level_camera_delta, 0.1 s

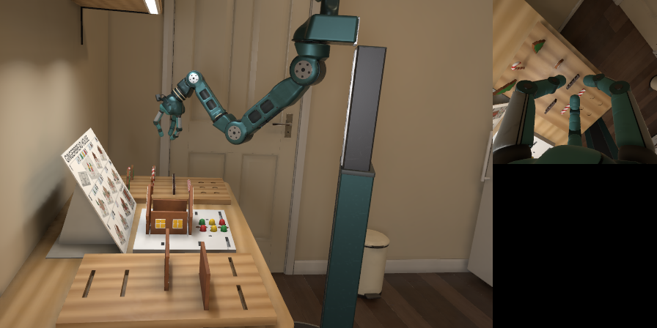R -290 303 1750, -16 97 19, 93 8 37, 34, tips 0 -25 153, 21 12 153, -22 13 153. Base. Camera 513, 2 22 97, 100 -7 0

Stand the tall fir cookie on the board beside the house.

R501500500500500500500t500500500i500500500m501500500 B504500523
